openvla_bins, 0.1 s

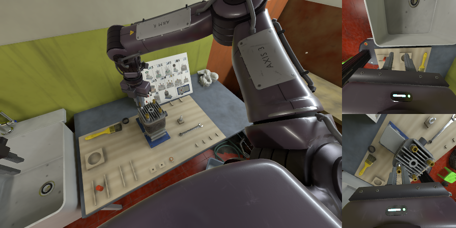R -141 -49 594, 0 62 79, 96 23 -18, 12. L -517 173 428, 0 61 79, -36 -74 57, 30. Base. Head -28 52. Camera 1499, 0 -61 -79

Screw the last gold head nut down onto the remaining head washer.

128 128 129 128 128 128 0 128 128 128 128 128 128 69 128 128 128 128 128
